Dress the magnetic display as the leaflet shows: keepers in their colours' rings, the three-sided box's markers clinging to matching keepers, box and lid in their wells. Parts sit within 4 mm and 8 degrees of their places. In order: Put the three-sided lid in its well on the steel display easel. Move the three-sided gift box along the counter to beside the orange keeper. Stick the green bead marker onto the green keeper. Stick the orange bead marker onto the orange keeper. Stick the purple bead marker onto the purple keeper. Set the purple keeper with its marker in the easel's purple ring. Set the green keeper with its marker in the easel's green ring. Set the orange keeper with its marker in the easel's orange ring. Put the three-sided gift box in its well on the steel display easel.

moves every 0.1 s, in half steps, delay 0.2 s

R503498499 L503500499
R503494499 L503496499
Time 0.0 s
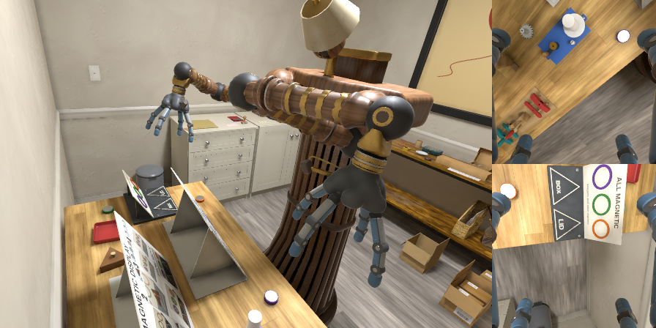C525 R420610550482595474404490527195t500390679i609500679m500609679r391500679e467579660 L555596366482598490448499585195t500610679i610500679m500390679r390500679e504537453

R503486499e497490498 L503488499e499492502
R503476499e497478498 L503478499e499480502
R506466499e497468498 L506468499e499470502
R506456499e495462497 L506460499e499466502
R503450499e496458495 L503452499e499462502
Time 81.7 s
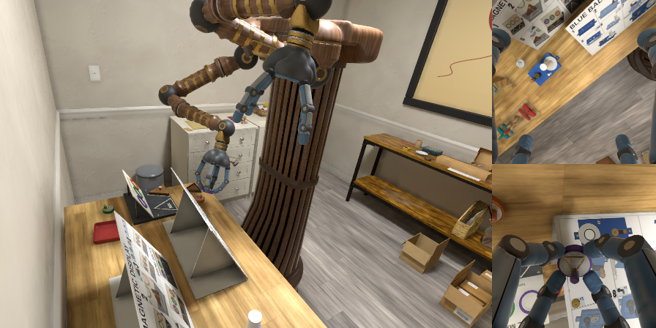C525 R467657518478583449490446416041t500470679i531499678m501531678r470500678e404578618 L520547415482598489445499584195t500610679i610500679m500390679r390500679e466487501

R386506538482506524500e487466587
R384512517486508529500e495480555
R385514498491510533500e501496523
R398514463497516538500e510526465
R417512427504522542500e524554406
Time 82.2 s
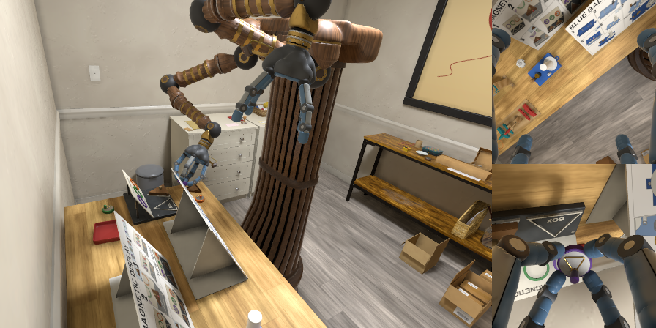C525 R438658527459568439500433426041t500470679i531499678m501531678r470500678e401571638 L520547416482598489445499584195t500610679i610500679m500390679r390500679e466487501

R437514403508526540500e534566371
R449520396511524535500e542560367
R459524416510516524500e537542398
R466522448503508512500e522520442
R478514476499504504500i486501494m500486494r513499494
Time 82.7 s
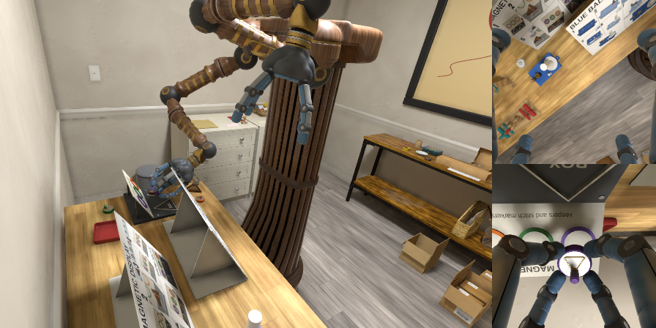C525 R415663505428551454508440421041t500470679i531499678m501531678r470500678e408584612 L520547415482598489445499584195t500610679i610500679m500390679r390500679e466487502

hold
R503500500
hold
hold
hold
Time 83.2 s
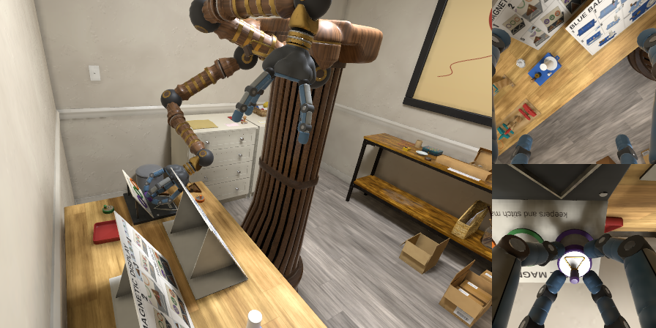C525 R412666502426550455508439421041t500470679i531500678m500531678r470500678e410585609 L520547416482598489445499584195t500610679i610500679m500390679r390500679e466487501

hold
hold
R503498502 L502498504
hold
hold
R489508495
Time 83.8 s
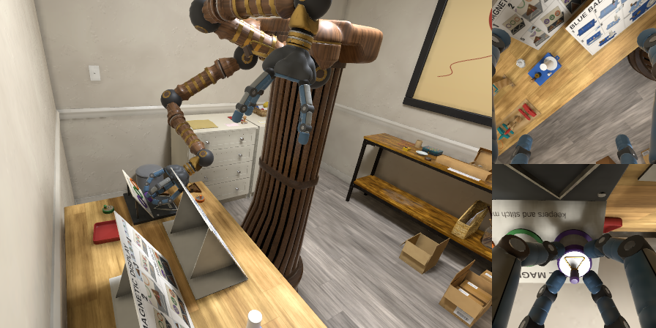C525 R412666501426550455508440421041t500470679i531500678m500531678r470500678e410585609 L520547415482598489445499584195t500610679i610500679m500390679r390500679e466487502

R478516489498502499500
R478516489
R486512492
R494508498
R499504502
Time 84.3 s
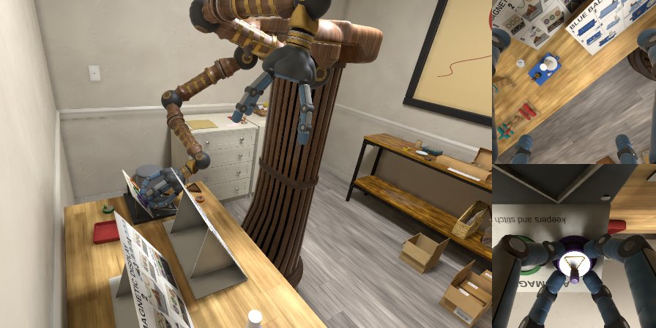C525 R408669499426550455507439421041t500470679i531500678m500531678r470500678e411587608 L520547415482598489445499584195t500610679i610500679m500390679r390500679e466487502

R500502503
R498502499
R497502498
hold
hold
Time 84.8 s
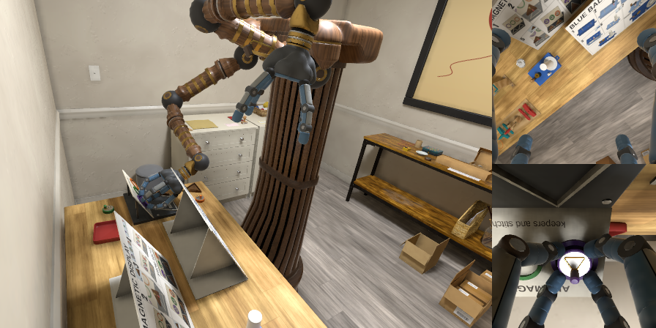C525 R407670499426550455507439421041t500470679i531500678m500531678r470500678e411587608 L521547416482598489445499584195t500610679i610500679m500390679r390500679e466487502

R498500499t500505498i493500497m500493497r507499497
R500500500t500499500i500500501m500499500r501500500
Ri501500500m500501500r499500500
R502500501t500499500i502500500m500502500r499500500
Rt500498500i502500500m500502500r498500500
R502498501t500497500i503500500m500503500r497500500
Rt500495500i504500500m500505500r495500500
Ri503500500r495500500
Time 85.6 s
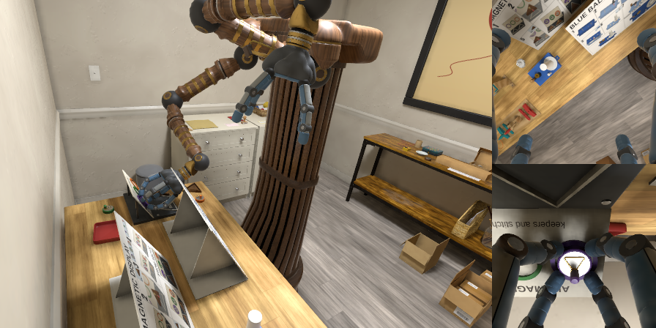C525 R408670499426550455507439421046t500468679i534500679m500533679r468500679e411587608 L520547415482598489445499584195t500610679i610500679m500390679r390500679e466487502

Rr497500500
hold
Rm500499500
Rm500499500
R500498503
hold
R500498503
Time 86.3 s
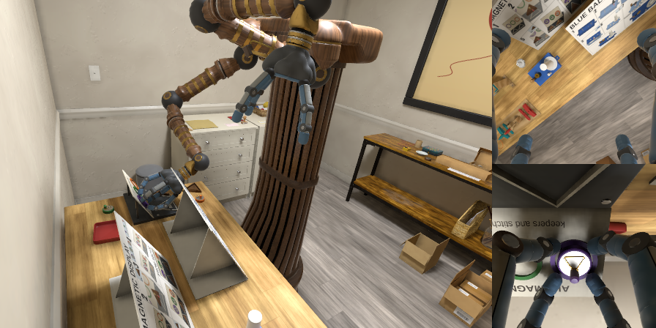C525 R407670499426550455507439421055t500463679i537500679m500537679r463500679e411587609 L520547415482598489445499584195t500610679i610500679m500390679r390500679e466487502

hold
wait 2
R500492500501500498500e495490494
R500486497
R500486497
R498490499
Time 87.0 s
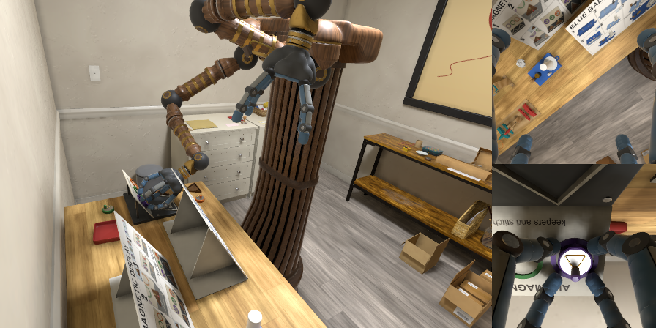C525 R407669498426551455506439421055t500463679i537500679m500537679r463500679e410585608 L520547415482598489445499584195t500610679i610500679m500390679r390500679e466487502

R496490499
Ri499501500
R498494499
Ri497502499
Rt500502499i496502499
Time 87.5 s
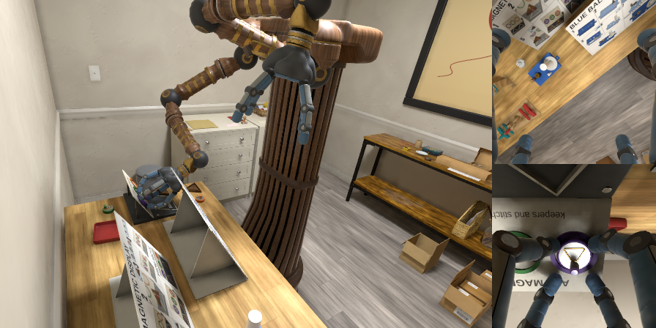C525 R407667498426551456506439421056t500461679i540499680m500537679r463500679e409585608 L520547415482598489445499584195t500610679i610500679m500390679r390500679e466487502

hold
Rt500503499i495501498
R499494502
R497492500t500504499i494501498
hold
R498492499i493501498
R497490498t500505499i492501498
hold
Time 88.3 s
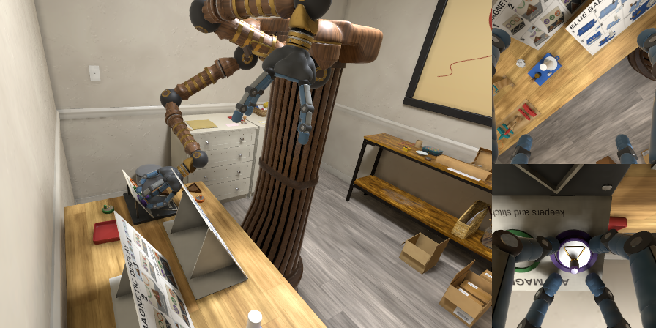C525 R406667498426551456506440421056t500461679i540500680m500537679r463500679e409584608 L520547415482598489445499584195t500610679i610500679m500390679r390500679e466487502

Rt500506498i491501497
Rt500507498
Ri490500496
Rt500507497
Rt500507497i489500496
Rt500508497
hold
R502498501i488499496
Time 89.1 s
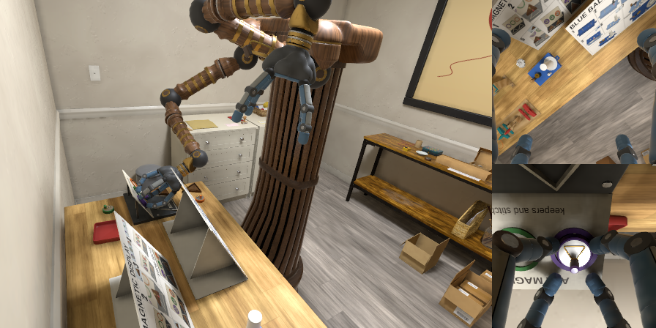C525 R406666498426551456506440420056t500462679i539501679m500537679r463500679e409584608 L520547415482598489445499584195t500610679i610500679m500390679r390500679e466487502

R503502502t500508497i488498496
R505506504
R505508504
R506508505i490495496
R506508505
R506508505i493493497
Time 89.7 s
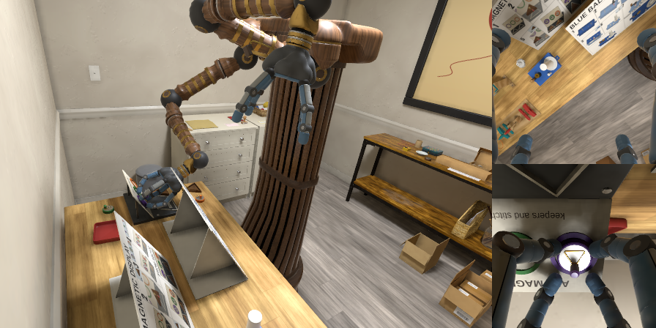C525 R407668498426551456506439421052t500465678i535505678m500537679r463500679e410585608 L520547415482598489445499584195t500610679i610500679m500390679r390500679e466487502

R505508504t500501499i495495498
Rt500500501i498496500
Rt500497501i500498501
Rt500496502i502499502
Rt500496501i503500501
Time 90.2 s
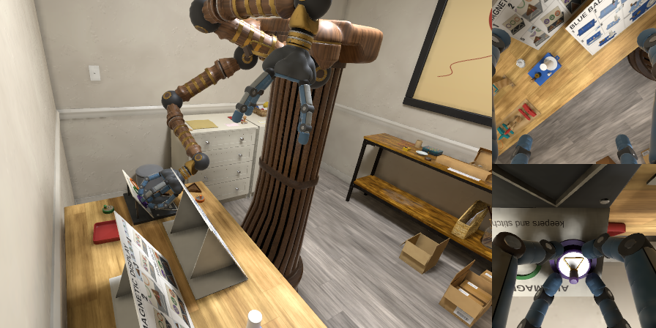C525 R408670498426551455506439421050t500468677i530497676m500537679r463500679e411587608 L520547415482598489445499584195t500610679i610500679m500390679r390500679e466487502

Ri504502501
Ri505503501
Ri504503501
hold
hold
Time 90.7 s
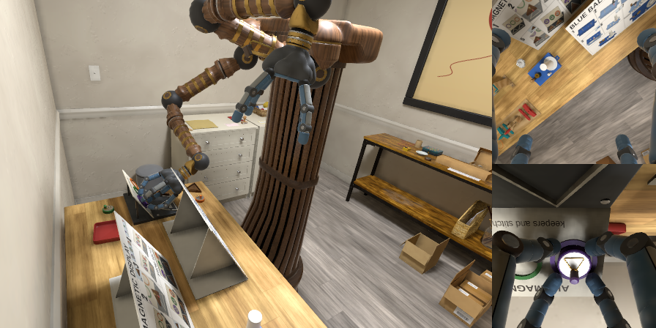C525 R408670499426551456506439421054t500463679i535499678m500537679r463500679e411587608 L520547415482598489445499584195t500610679i610500679m500390679r390500679e466487502

R497492500e495490496
R494484498e492486497
R495484496e492488497
R497488498
R497490500
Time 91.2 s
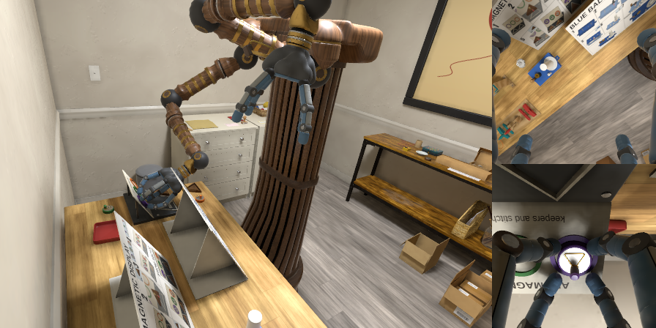C525 R407668498426551455506439421054t500463679i537500679m500537679r463500679e410585608 L520547415482598489445499584195t500610679i610500679m500390679r390500679e466487502

R497490500
hold
Rt500501500
Ri496502499
Ri495502499
Rt500502499
R502500501i494502498
R503504502t500503499
R503506502i494502498
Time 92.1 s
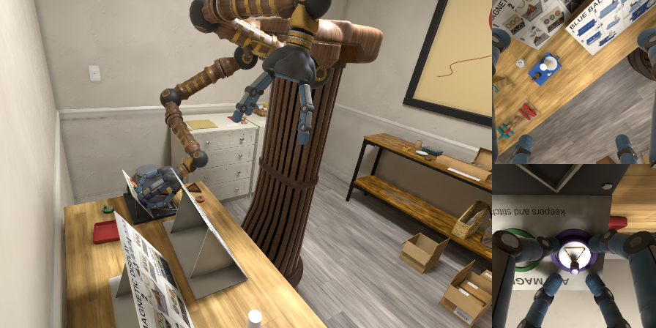C525 R406667498426551456506440421056t500462679i540499680m500537679r463500679e409584608 L520547415482598489445499584195t500610679i610500679m500390679r390500679e466487502

R505506504i494501498
R506506505i495500499
R506506505t500501500
R505506504t500499500
R505506504i500498500
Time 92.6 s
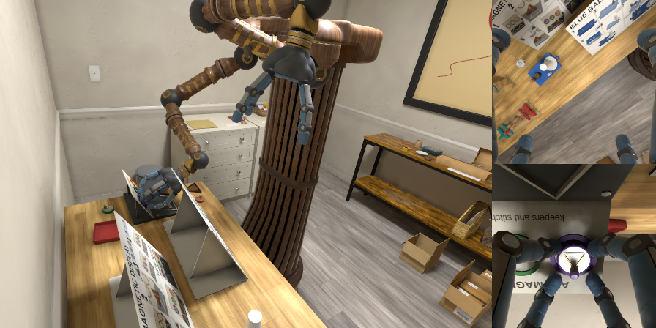C525 R407669498426551455506439421053t500464678i535502678m500537679r463500679e410586608 L520547415482598489445499584195t500610679i610500679m500390679r390500679e466487502

Ri503498500
Ri504499501
R500500503
hold
hold
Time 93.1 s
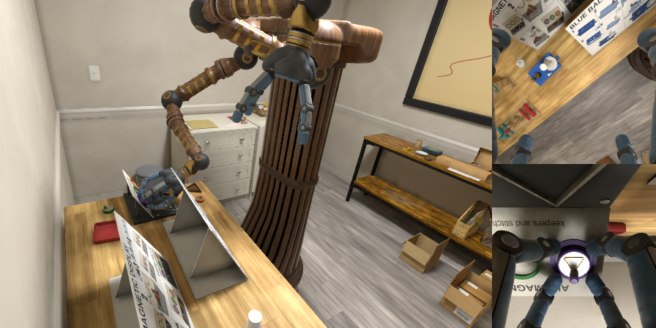C525 R408670499426551455506439421054t500463678i536500678m500537679r463500679e411586608 L520547415482598489445499584195t500610679i610500679m500390679r390500679e466487502

hold
hold
R498490499
R495482496
R494484498
R496488499
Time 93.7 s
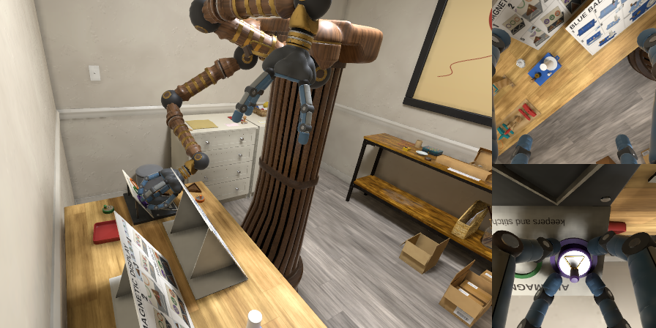C525 R407669498426551455506439421054t500463678i537500679m500537679r463500679e410586608 L520547415482598489445499584195t500610679i610500679m500390679r390500679e466487502

R497490498
R498490499
Ri497501499
Rt500501500
Ri495502498
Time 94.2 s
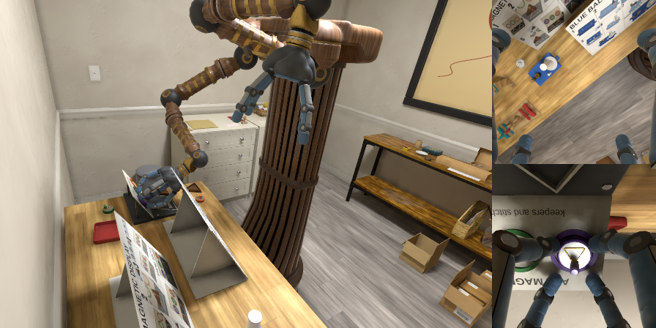C525 R406667498426551456506439421056t500462679i540499680m500537679r463500679e409585609 L520547415482598489445499584195t500610679i610500679m500390679r390500679e466487502

Rt500502500
R500498500i494502498
R502500501
R503504502t500503499i493502498
R503506502
R505506504
R506506505i495500498e501500496
R506508505i496499498e501500496
R505508504t500499500i497498499
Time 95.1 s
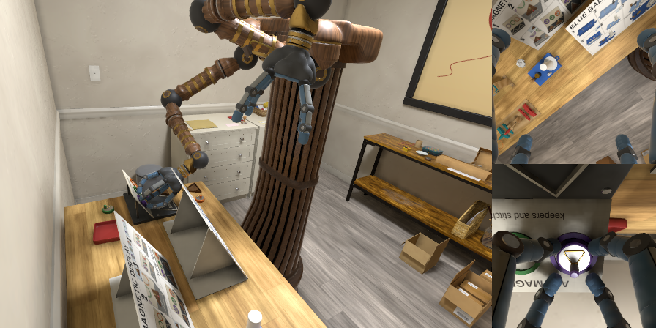C525 R407668498426551455506439421054t500463679i537502679m500537679r463500679e410586609 L520547415482598489445499584195t500610679i610500679m500390679r390500679e466487502

R504506505i499498500
R504504505i503499501
hold
Ri504500501
R502498501i502500501
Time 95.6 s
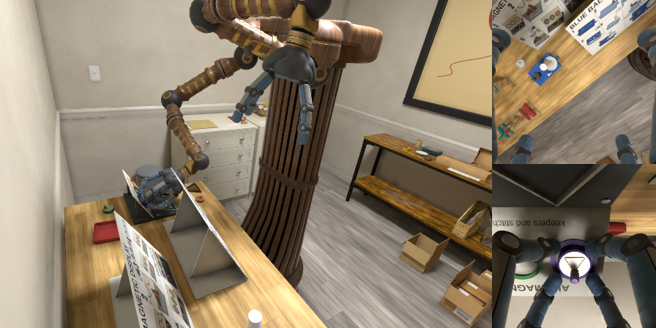C525 R408670499426551455506439421054t500463679i534500678m500537679r463500679e410586608 L520547415482598489445499584195t500610679i610500679m500390679r390500679e466487502

hold
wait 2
R506494505
R513490509
R524484515
R532480518
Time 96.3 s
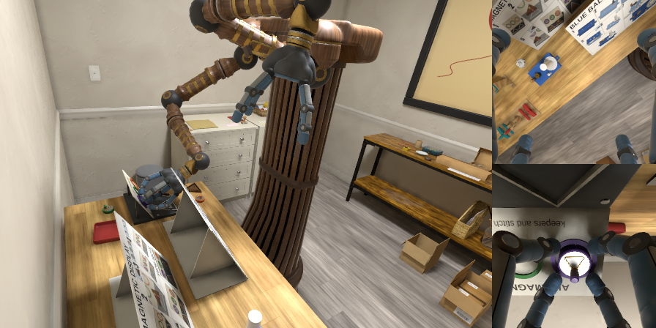C525 R409669500426551456506439421054t500463679i537500679m500537679r463500679e410586609 L520547415482598489445499584195t500610679i610500679m500390679r390500679e466487502

R521484512
hold
R502498501
hold
R504496505t500497500i503500500m500503500r497500500
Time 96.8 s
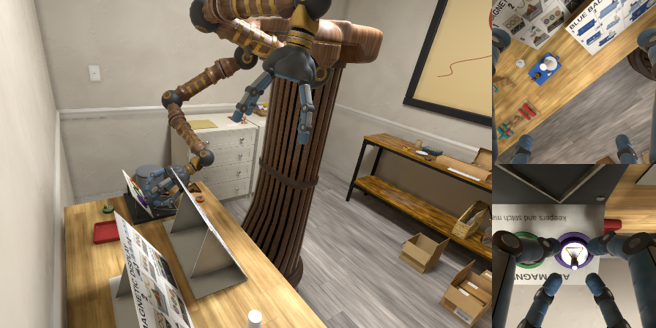C525 R413666502426551455506439421054t500463679i537500679m500537679r463500679e410587610 L520547415482598489445499584195t500610679i610500679m500390679r390500679e466487502

R513482519498500496500t500492500i508500500m500508500r492500500e491490513
R518466540495504489500i507500500r493500500e484484535
R497456565493510475500e473472579
R470450582491514461500e468460620
R453448585488520455500e472454638
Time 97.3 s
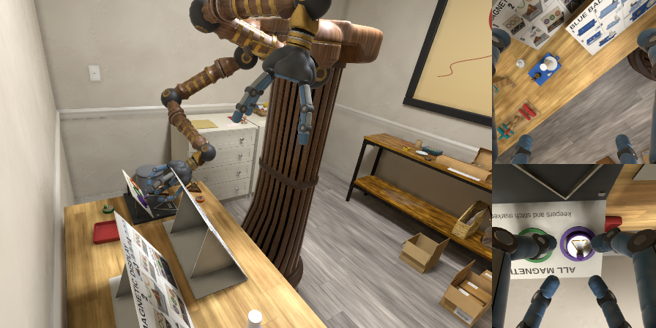C525 R416662508429554456501437422068t500456679i544500679m500544679r456500679e409585614 L520547415482598489445499584195t500610679i610500679m500390679r390500679e466487501

R448448578487524453500e485456633
R448452561487528456500e496466611
R449456542487530456500e503478584
R452460522488534459500e506490554
R451464506488538462500e507502527
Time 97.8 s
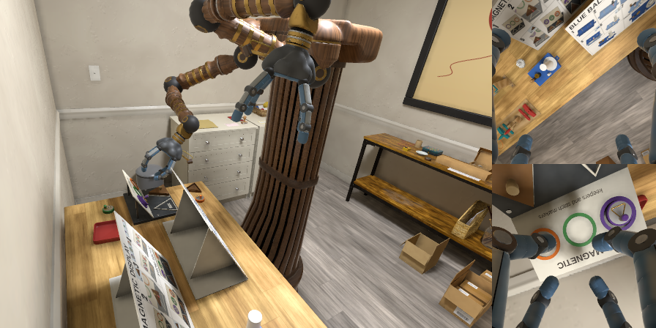C525 R404650527447575462459437434070t500455679i545500679m500545679r455500679e404575647 L520547416482598489445499584195t500610679i610500679m500390679r390500679e466487501

R450470494491540464500e504508501
R449474482493540465500e499510477
R445478470496540468500e493508455
R444482462499540467500e488504435
R442484453505542466500e485496415
